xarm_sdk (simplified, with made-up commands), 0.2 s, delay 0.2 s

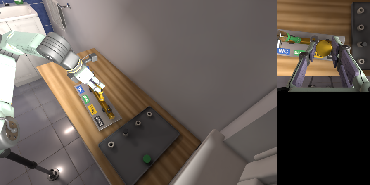R 613 13 225, 44 2 -90, 7 -100 1, 34. Base. Camera 460 -422 688, 46 47 -75, 78 -62 10
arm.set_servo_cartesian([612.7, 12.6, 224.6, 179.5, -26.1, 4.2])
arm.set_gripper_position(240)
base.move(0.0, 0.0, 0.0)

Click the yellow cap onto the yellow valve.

arm.set_servo_cartesian([595.9, 36.8, 230.8, 179.9, -26.0, 5.6])
arm.set_gripper_position(0)
base.move(0.2, 0.0, 0.0)
